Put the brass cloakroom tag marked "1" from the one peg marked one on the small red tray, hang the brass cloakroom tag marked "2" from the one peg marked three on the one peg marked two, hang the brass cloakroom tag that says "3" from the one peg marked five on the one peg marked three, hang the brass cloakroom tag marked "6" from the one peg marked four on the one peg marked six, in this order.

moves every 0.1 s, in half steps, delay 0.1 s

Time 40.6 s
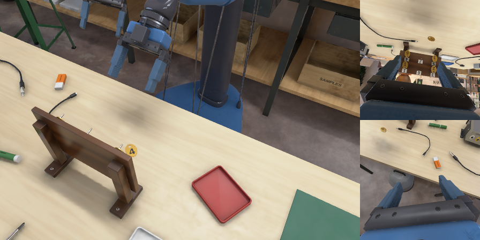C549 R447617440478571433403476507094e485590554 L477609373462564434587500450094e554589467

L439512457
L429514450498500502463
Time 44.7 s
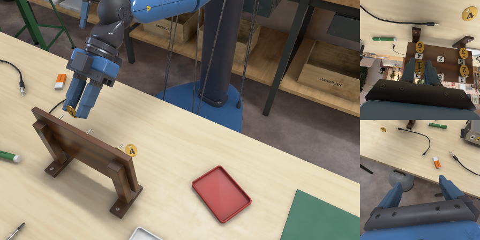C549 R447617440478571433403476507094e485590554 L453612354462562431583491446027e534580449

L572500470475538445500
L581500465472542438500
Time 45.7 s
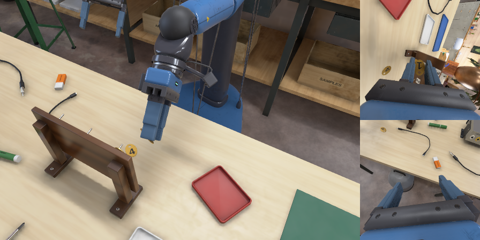C549 R447617440478571433403476507094e485590554 L497613335478563425461424448027e549584448

L579530463483546430500
L575532464483546432500
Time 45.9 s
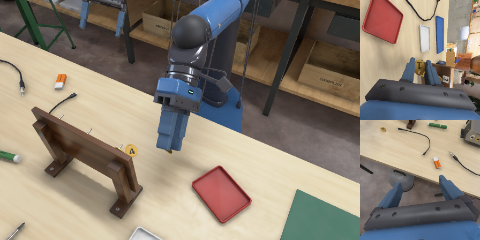C549 R447617440478571433403476507094e485590554 L504616331481563425440432458027e550584447

L568532467486542435500
L562528472489538441500
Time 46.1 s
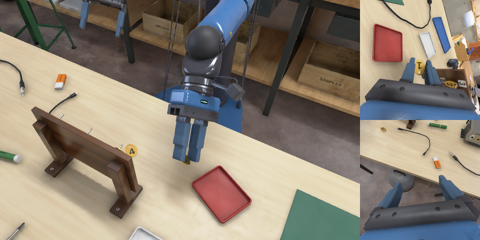C549 R447617440478571433403476507094e485590554 L512620327484562424418448475027e552584446

L553522475490532449500
L545520479493526457500
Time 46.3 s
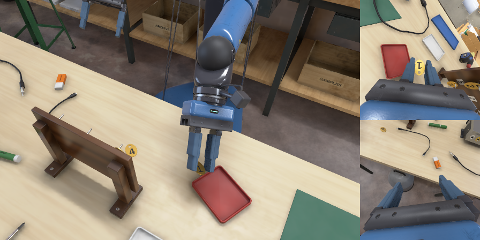C549 R447617440478571433403476507094e485590554 L519623324487562423406468490027e553584444

L536516484494522464500
L526512488496518472500
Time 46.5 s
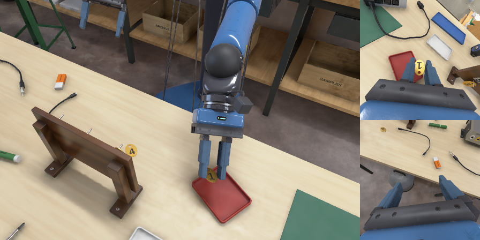C549 R447617440478571433403476507094e485590554 L525626321490562422401487503027e554583443

L519508493497510482500
L512504496498506490500
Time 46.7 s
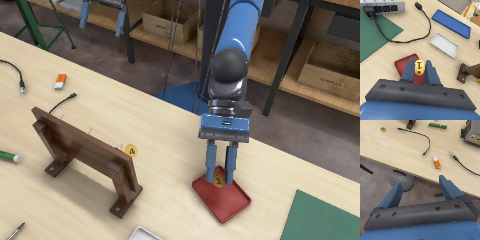C549 R447617440478571433403476507094e485590554 L527627320490561422400495508027e555583442

hold
L502498500500500498500
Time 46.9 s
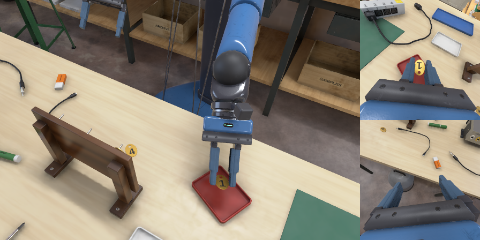C549 R447617440478571433403476507094e485590554 L528627319491561422401499510027e555583442

hold
hold
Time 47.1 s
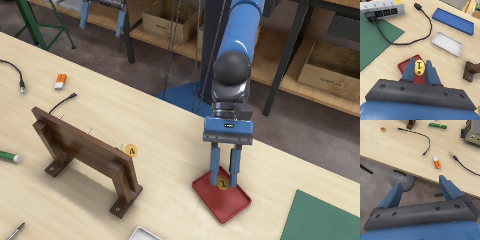C549 R447617440478571433403476507094e485590554 L529627319491561421401500511027e555583442

L500514500
L500528500
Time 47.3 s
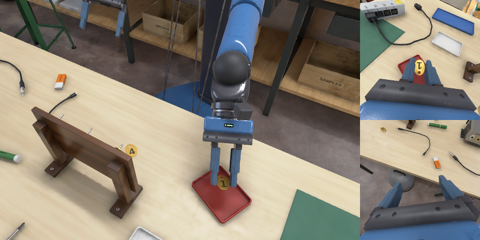C549 R447617440478571433403476507094e485590554 L529627319492561421401500510027e555583442

L500536500
L500538500
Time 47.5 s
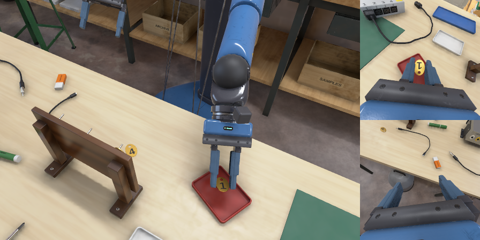C549 R447617440478571433403476507094e485590554 L529631319492561421401500510027e555582441

L500534502
L500524502500500500512
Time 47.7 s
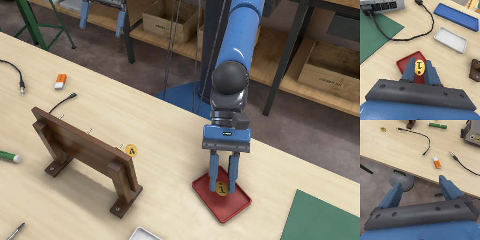C549 R447617440478571433403476507094e485590554 L529636319492561421401500510027e554582440

L500514500
L500506500
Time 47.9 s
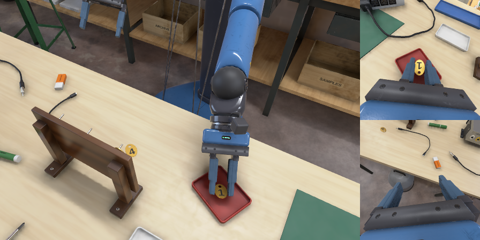C549 R447617440478571433403476507094e485590554 L529638319492561421401500510027e554582440

hold
hold
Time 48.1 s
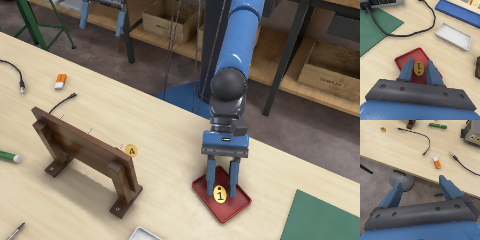C549 R447617440478571433403476507094e485590554 L529638319492561421401500510039e554582439

hold
hold
L500486500
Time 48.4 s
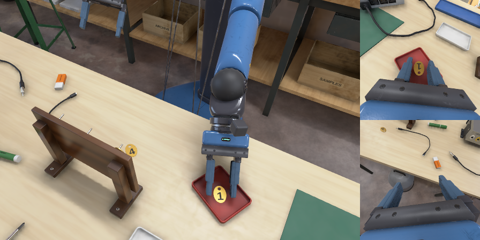C549 R447617440478571433403476507094e485590554 L529638319492561421401500510039e554582440

L498468500500498502505
L491456506503492516500
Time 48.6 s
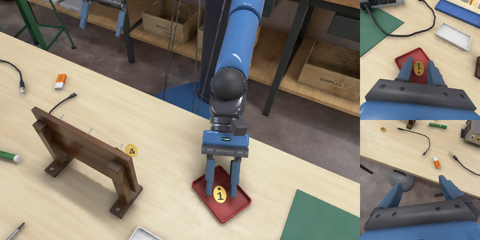C549 R447617440478571433403476507094e485590554 L529637319492561421401500510039e554582440

L481450509505482532500
L469456511508468549500
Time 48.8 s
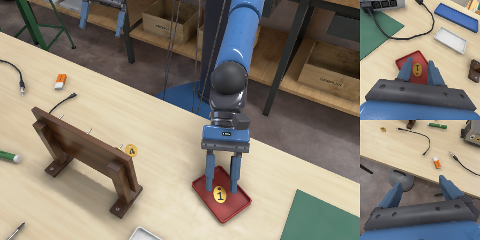C549 R447617440478571433403476507094e485590554 L528633319491562422400495508039e555582441

L460466514510458563500
L456472515513454571500
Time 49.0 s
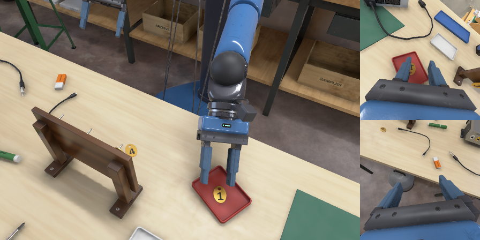C549 R447617440478571433403476507094e485590554 L523627321488562423405471491044e554583443

L456474515516454574500
L454472517516452574500
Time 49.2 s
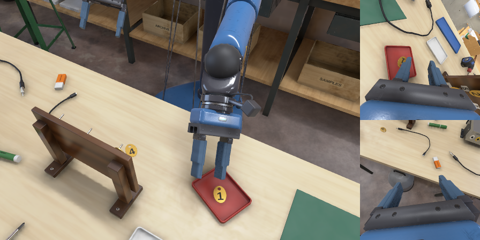C549 R447617440478571433403476507094e485590554 L519624323484563424419447473044e553583444

L456472517518452574500
L454474517520452574500
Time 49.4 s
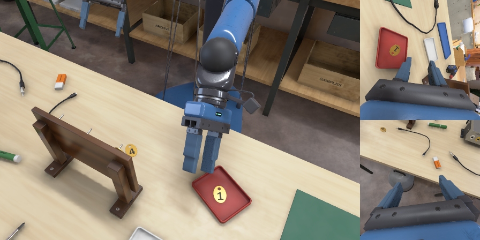C549 R447617440478571433403476507094e485590554 L514621325481563424443430457044e552583444

L454476517522452573500
L452480518523452571500
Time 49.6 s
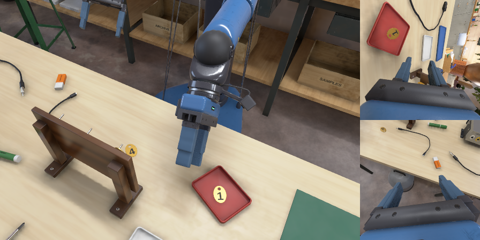C549 R447617440478571433403476507094e485590554 L510619326478563425466423446044e552583445

L451486520525452571500
L449490520527450571500
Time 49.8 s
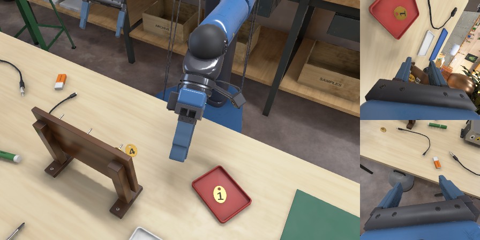C549 R447617440478571433403476507094e485590554 L503616329473563427506425434044e551583445

L449494520527452571500
L451494520527454569500
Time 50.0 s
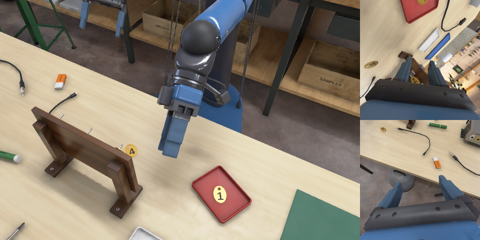C549 R447617440478571433403476507094e485590554 L498615331470563428537439430044e549583446

L455496521528458562500
L460494516525462555500
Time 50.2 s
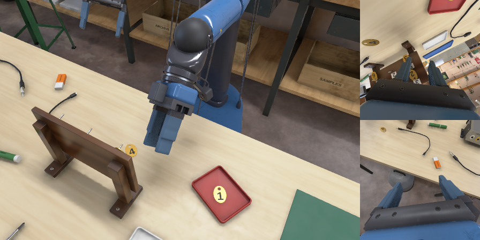C549 R447617440478571433403476507094e485590554 L492615334466562430562458433044e548583446

L465496512522468547500
L471498507518474538500
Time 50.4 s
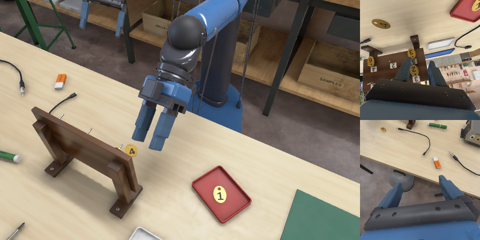C549 R447617440478571433403476507094e485590554 L489614335464562430574474438044e548583446

L474498500515480528500
L478498491509488519500
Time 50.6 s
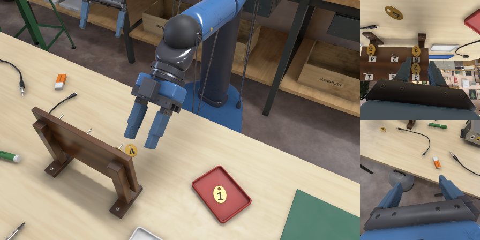C549 R447617440478571433403476507094e485590554 L485614336462562431584492447044e546583445

L484498488506494509500
L493498491
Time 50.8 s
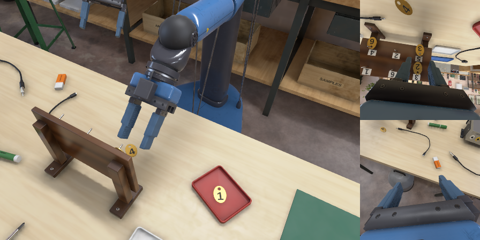C549 R447617440478571433403476507094e485590554 L483614335461562432586499450044e545582444

L497500496
hold
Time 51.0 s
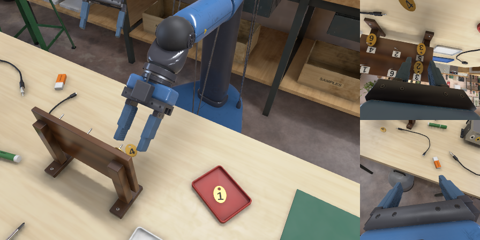C549 R447617440478571433403476507094e485590554 L482614334461562432587500450044e545581443

hold
L497500492
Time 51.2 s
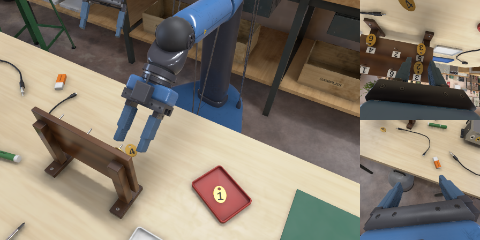C549 R447617440478571433403476507094e485590554 L482614334461562432587500450044e545581443

L492500485
L489500480
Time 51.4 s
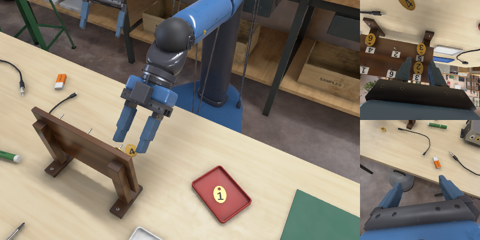C549 R447617440478571433403476507094e485590554 L481614332461562432587500450044e544580441

L489500480
L489498482
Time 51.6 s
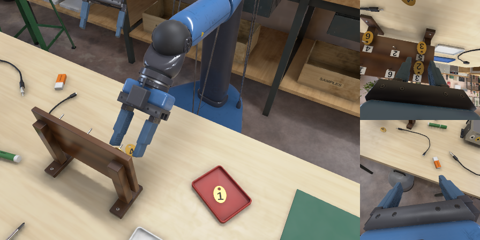C549 R447617440478571433403476507094e485590554 L480614330461562432587500450044e543579439

L492498485500500500479
L495498493
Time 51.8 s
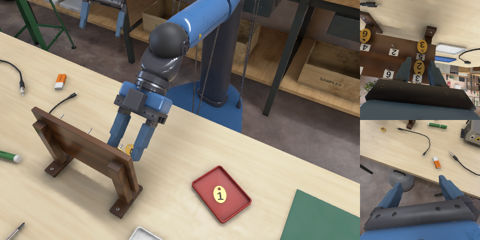C549 R447617440478571433403476507094e485590554 L479614328461562432587500450044e542578438

L497498496
L500500500
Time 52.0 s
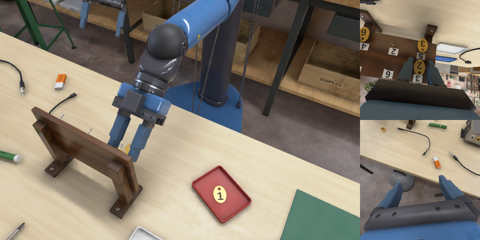C549 R447617440478571433403476507094e485590554 L478614328461562432587500450030e541578437

hold
hold
hold
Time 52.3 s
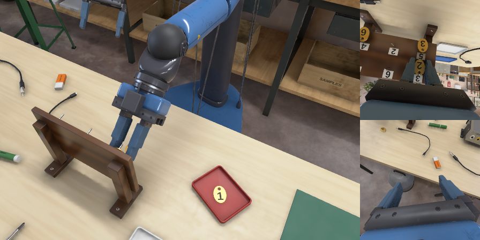C549 R447617440478571433403476507094e485590554 L478614328461562432587500450027e541578437

hold
L500498502
L501494504
L504494510
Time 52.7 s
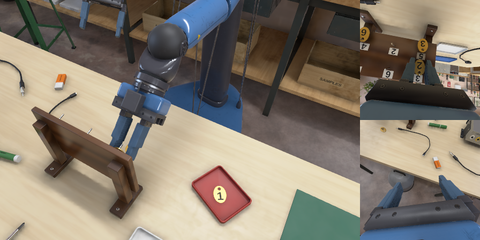C549 R447617440478571433403476507094e485590554 L478614328461562432587500450027e541578437

L508496515
L511494518
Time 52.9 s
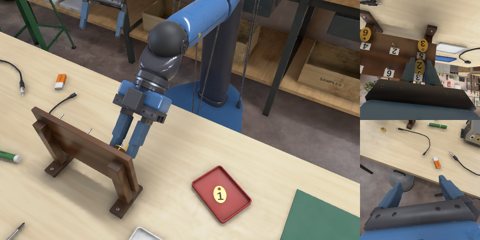C549 R447617440478571433403476507094e485590554 L479613329461562432587500450027e542578438

L509496521
L502504526
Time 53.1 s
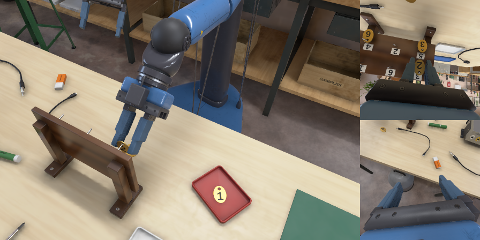C549 R447617440478571433403476507094e485590554 L480613332461562432587500450027e543580441

L491516532
L471532533
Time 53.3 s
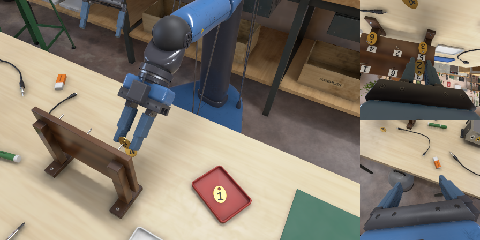C549 R447617440478571433403476507094e485590554 L480614335461562432587500450027e544581443

L452546532
L448548529
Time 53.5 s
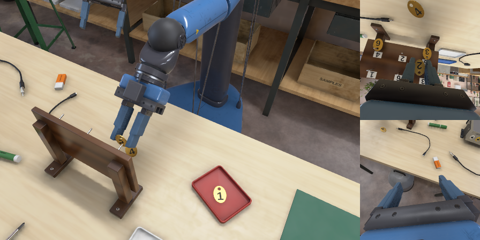C549 R447617440478571433403476507094e485590554 L475619339461562432587500450027e542582445

L453542524
L462532518
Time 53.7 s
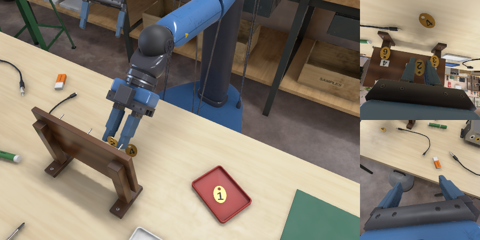C549 R447617440478571433403476507094e485590554 L470623341461562432587500450027e541581445

L471524511
L480512499
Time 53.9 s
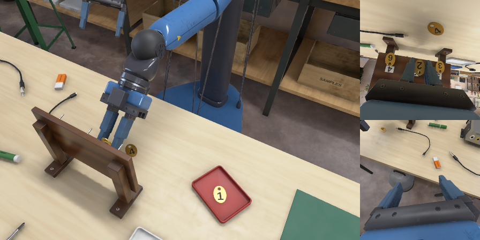C549 R447617440478571433403476507094e485590554 L467627343461562432587500450027e539581445

L489506492
L493502493
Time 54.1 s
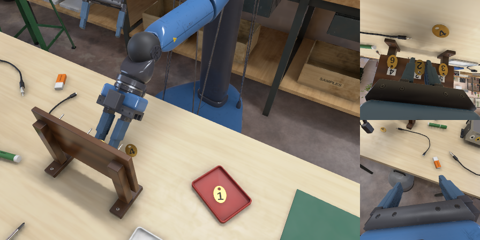C549 R447617440478571433403476507094e485590554 L465628342461562432587500450027e538580444

L497500496
hold
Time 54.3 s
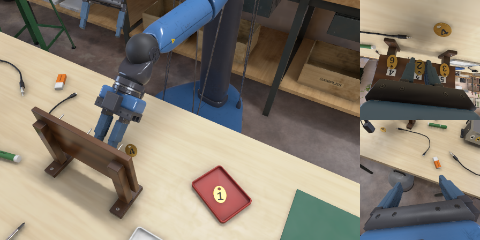C549 R447617440478571433403476507094e485590554 L464628341461562432587500450027e537579443

hold
L499500496
L497500492
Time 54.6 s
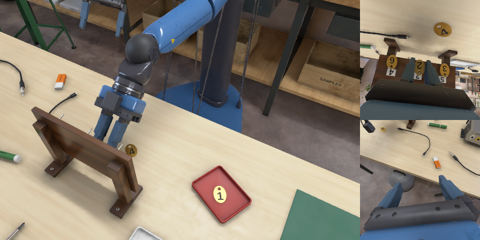C549 R447617440478571433403476507094e485590554 L464628341461562432587500450027e537579443

L494500491
L494502489
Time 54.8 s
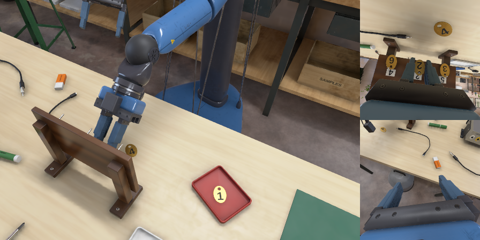C549 R447617440478571433403476507094e485590554 L463628340461562432587500450027e536578441

L494502487
L494502487500500500517
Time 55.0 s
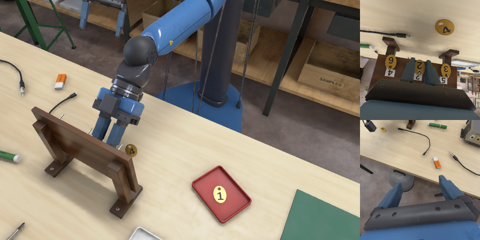C549 R447617440478571433403476507094e485590554 L463628339461562432587500450027e535577441

L494500491
L497502496
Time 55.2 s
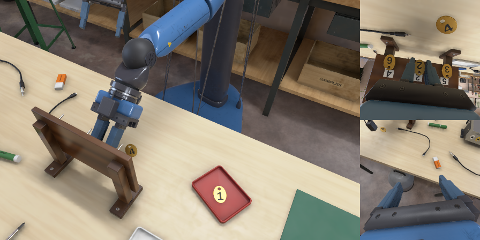C549 R447617440478571433403476507094e485590554 L462629337461562432587500450027e534576439

hold
hold
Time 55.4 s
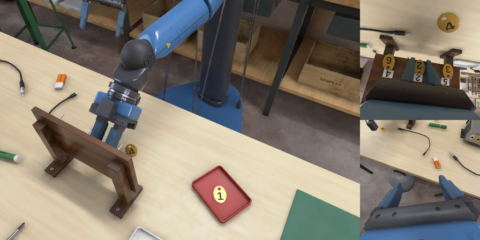C549 R447617440478571433403476507094e485590554 L462629337461562432587500450039e533576438

L500498500
hold
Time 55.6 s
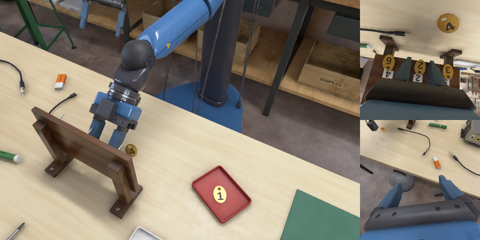C549 R447617440478571433403476507094e485590554 L462629337461562432587500450044e533576438

hold
hold
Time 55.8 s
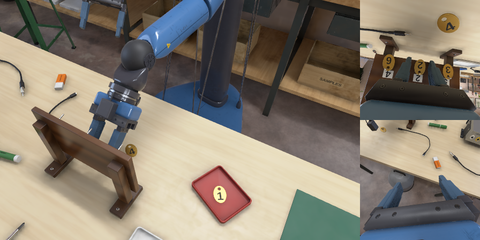C549 R447617440478571433403476507094e485590554 L462629337461562432587500450044e533575438

L503500506
L508500513
